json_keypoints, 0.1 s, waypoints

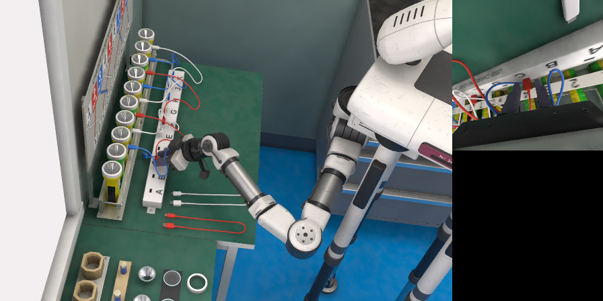R 702 284 834, 73 15 -67, -21 98 0, 29. Base. Camera 24 1297 2285, 28 -60 -75, -84 -53 12
{"arm": {"points": [614.1, 265.6, 914.4, 706.7, 259.9, 834.4, 696.5, 308.1, 834.4]}, "base": [0.0, 0.0, 0.000]}

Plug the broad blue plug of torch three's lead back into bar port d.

{"arm": {"points": [591.0, 261.1, 933.2, 684.1, 254.8, 853.8, 674.2, 303.2, 853.7]}, "base": [0.1, 0.0, 0.000]}
